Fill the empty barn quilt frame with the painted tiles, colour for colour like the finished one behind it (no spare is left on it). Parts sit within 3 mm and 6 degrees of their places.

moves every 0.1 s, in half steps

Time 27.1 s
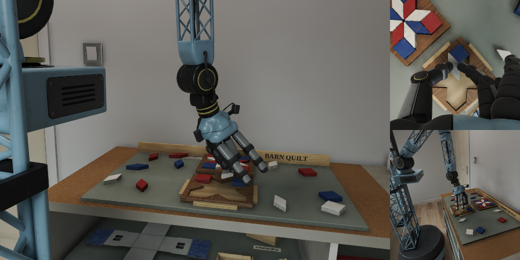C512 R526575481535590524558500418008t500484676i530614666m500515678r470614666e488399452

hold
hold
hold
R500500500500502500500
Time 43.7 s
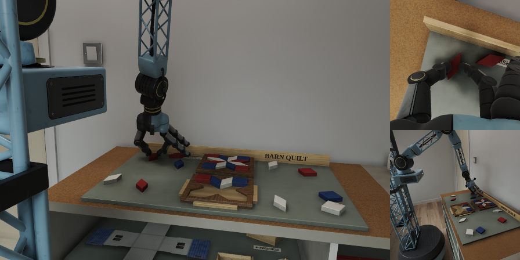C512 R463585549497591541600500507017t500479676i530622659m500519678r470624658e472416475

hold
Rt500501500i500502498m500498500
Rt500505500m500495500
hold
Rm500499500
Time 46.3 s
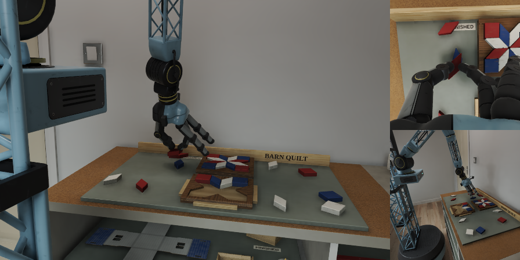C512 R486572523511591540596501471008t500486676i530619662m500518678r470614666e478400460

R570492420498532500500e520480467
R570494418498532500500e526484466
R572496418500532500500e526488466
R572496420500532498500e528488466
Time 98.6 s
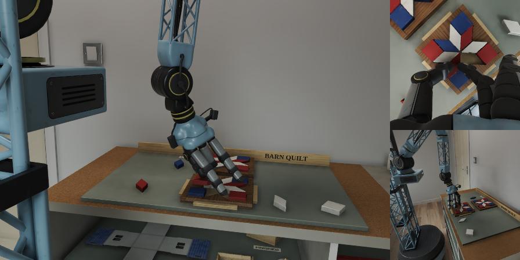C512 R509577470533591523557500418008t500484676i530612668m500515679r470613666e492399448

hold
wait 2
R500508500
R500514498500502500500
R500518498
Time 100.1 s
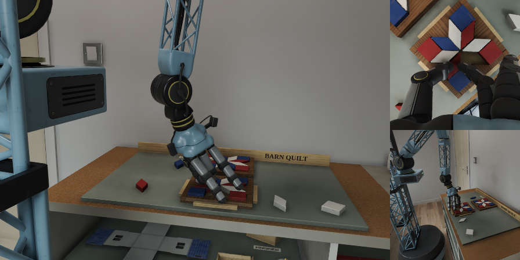C512 R509582470533591523557500418008t500484676i530613666m500515679r470614666e495404451

Rt500496500i500506495m500502499r500510492
Rt500495500i500505496m500504500r500510492
Ri500506494r500507494
Ri500507494
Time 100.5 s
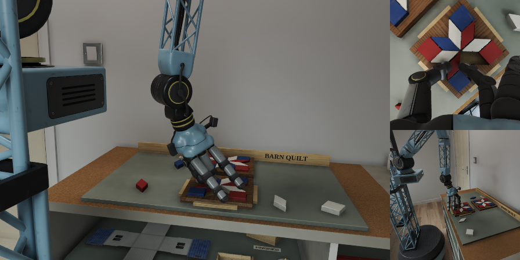C512 R509582470533591523557500418015t500479676i530621661m500518678r470624658e495404451

Rm500501500
hold
R499488504500498500500
R496468512
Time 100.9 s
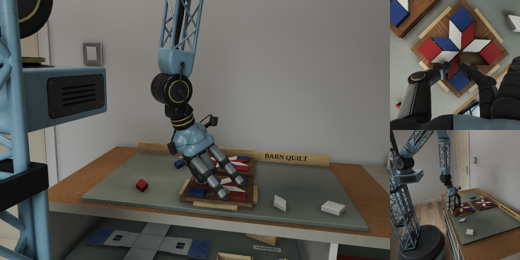C512 R509581471533591523557500418017t500479676i530625657m500519678r470624657e494403451

R489454531500492500500
R478456561500486500500
R470468586500480500500
R466480598498476502500
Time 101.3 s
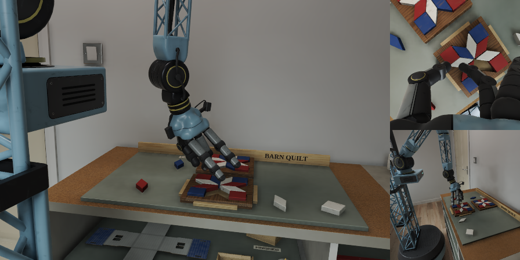C512 R504573484531591527565500424017t500479676i530625657m500519678r470625657e484395451

R464490598498476502500
R466494600500476500500
R466500600500476500500
R464502599500476500500
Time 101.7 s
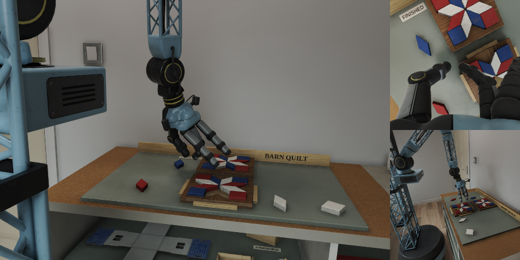C512 R497572504525592530577500437017t500479676i530625657m500519678r470625657e474395458

R464508598500476502500
R466512598500476502500
R471518589502478500500
R474526575502482500500
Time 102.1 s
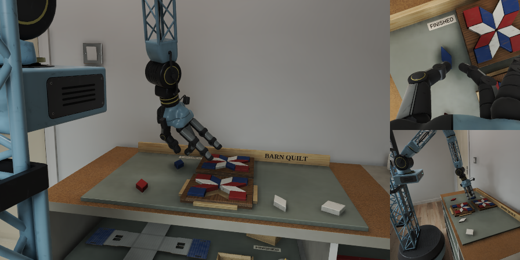C512 R490575523520592534587500450017t500479676i530625657m500519678r470625657e467400466

R482532552502488500500
R492534527500494500500
R497526508
hold
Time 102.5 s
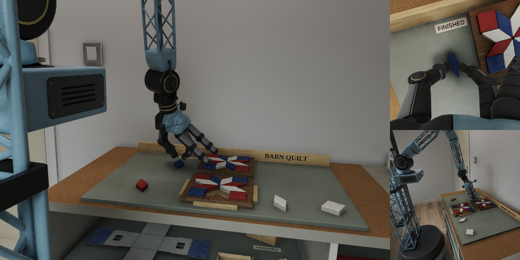C512 R488581529518592534589500454017t500479676i530625657m500519678r470625657e467407472

R500502500
hold
hold
hold
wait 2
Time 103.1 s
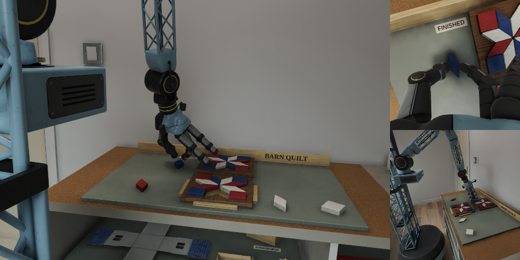C512 R488581529518592535589500454017t500479676i530625657m500519678r470625657e468407472

R500508500500496500500
R502516500
R502518498500496500500
R500514500
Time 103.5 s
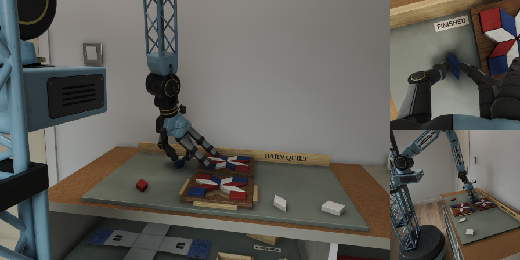C512 R488584529517592535590500456017t500479676i530625657m500519678r470625657e470409472

hold
R500502500
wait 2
Rt500504500m500496500
Rt500506500m500495500
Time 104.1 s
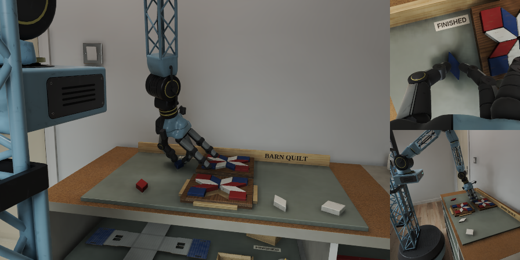C512 R488584529517592535590500456016t500479676i530625657m500518678r470625657e471410472

Rm500495500
Rt500506500m500494500
Rt500506500m500499500
Rt500506500
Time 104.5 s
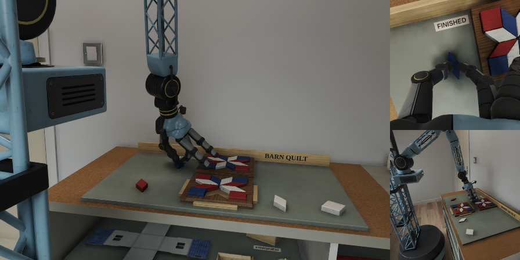C512 R488584529517592535590500456008t500484677i530625657m500516679r470625657e471410472

Rt500503499i500499500m500494498r500499501
Rt500502498i500497503m500493497r500495504
Ri500496504r500493506
Ri500497502r500493506
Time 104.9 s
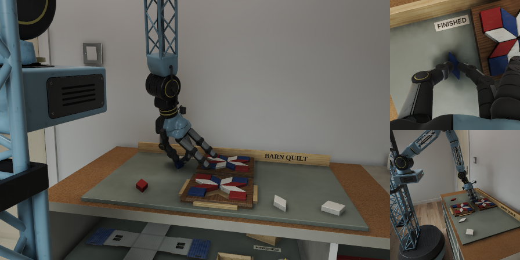C512 R488584529517592535590500456008t500485676i530621660m500516679r470621660e471410472

Rr500493505
hold
hold
R503478494
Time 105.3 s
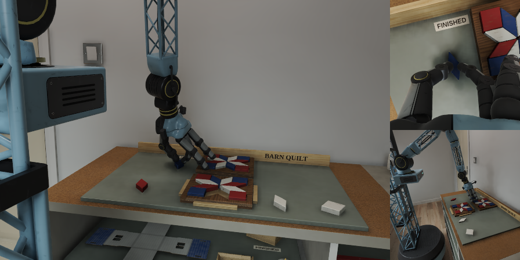C512 R488584529517592535590500456008t500484676i530614666m500516679r470614665e471410472

R509456483500498500500i500504496r500499501
R523444457500496500500
R536452429500492500500
R547466412500490500500e572462420
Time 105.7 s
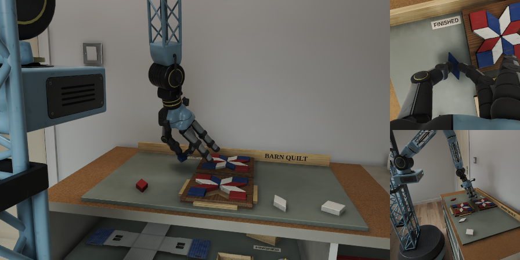C512 R492575521517592535591499458008t500484676i530612667m500515679r470613666e475401463

R548476406500488502500e580472418
R548484406500488502500e580480416
R550490407500488502500e579486415
R549492409500490500500e577490413
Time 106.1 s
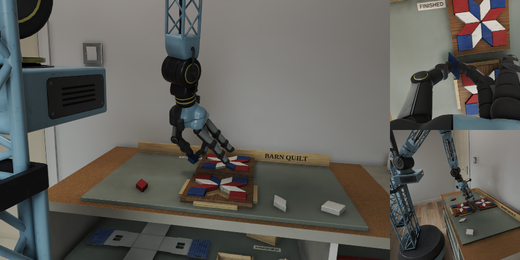C512 R502571502514592537594500466008t500484676i530612667m500515679r470613666e490396446

R547494408500490500500e571492412
R547496408500488502500e565494411
R547500408500488502500
R548502406500490502500
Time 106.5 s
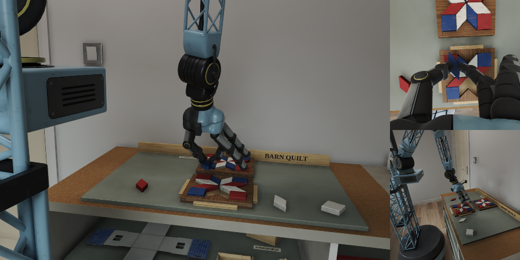C512 R512570483510592538597500474008t500484676i530612667m500515679r470613666e504395429

R545506408500490500500
R542514414500490500500
R536522425500490502500
R527528448
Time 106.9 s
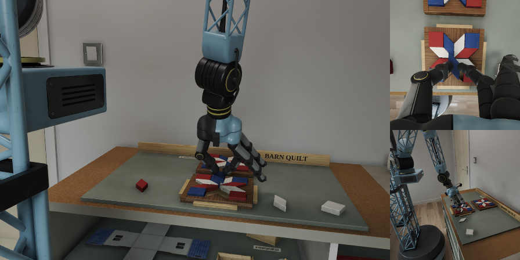C512 R520573466507592538598500481008t500484676i530612667m500515679r470613666e516397410

R517530472500498500500
R506524491
hold
R500502498500500500500
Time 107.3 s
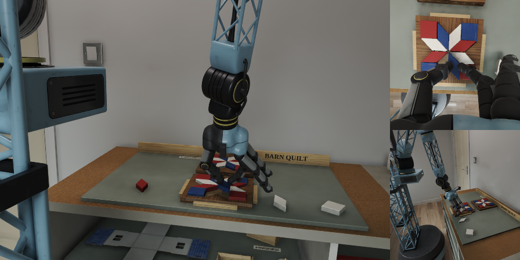C512 R523577463507592539598500482008t500484676i530612667m500515679r470613666e520402407

hold
hold
hold
hold
hold
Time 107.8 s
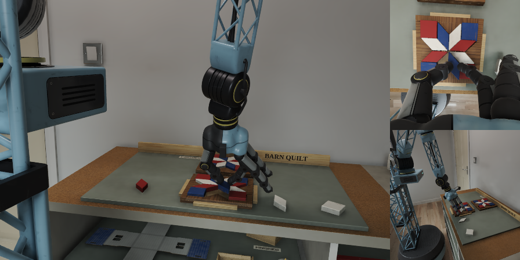C512 R523577462507592539598500482008t500484676i530612667m500515679r470613666e520402407

R500506498
R501512496
R500516498
R502514500
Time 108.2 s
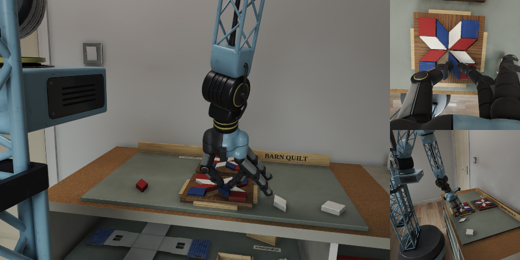C512 R523580462507592539598500482008t500484676i530612667m500515679r470613666e521403408

R500512500
R500508498
hold
R500502500
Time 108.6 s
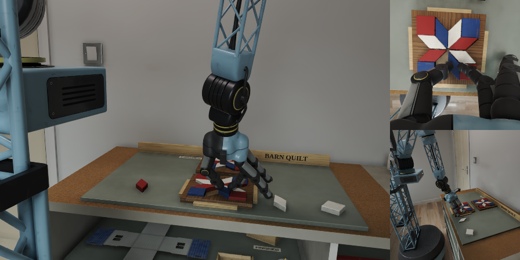C512 R523581462507592539598500482008t500484676i530612667m500515679r470613666e523405409

hold
hold
Ri500505496m500494498
Rt500501499m500496498r500503498
Rt500498499i500512490m500500499r500508494
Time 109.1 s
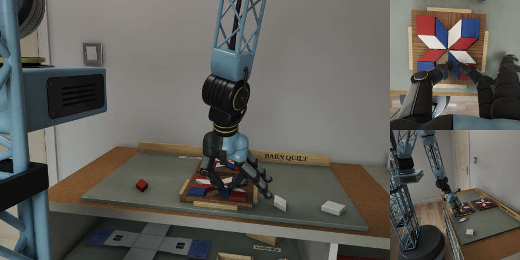C512 R523581462507592539598500482008t500484676i530612667m500515679r470614666e523405409

Rt500495500i500511491m500503500r500511492
Rt500495500m500504500
Ri500508493
Rt500498500i500505496r500501499
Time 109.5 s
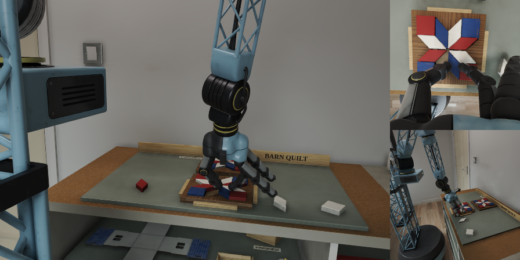C512 R523581462507592539598500482015t500479676i530621660m500518678r470623658e523405409

Ri500504496
R500496500r500502498
R504478499i500501499
R513458496
